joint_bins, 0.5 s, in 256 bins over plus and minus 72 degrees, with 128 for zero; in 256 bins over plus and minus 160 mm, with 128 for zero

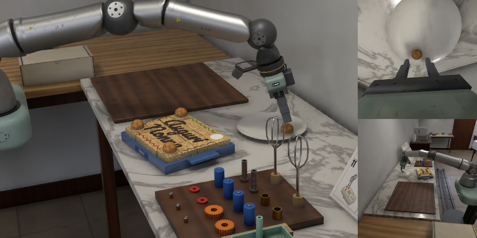R joints 13 74 -34 34 37 61 -11, 774 -302 854, 27 -11 -96, 38 93 0, 43. Torso joints 487. Base. Camera 112 -1574 1441, 26 89 -38, 95 -30 -5

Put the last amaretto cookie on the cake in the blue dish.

129 132 129 127 128 124 128 99 128 128 128 128
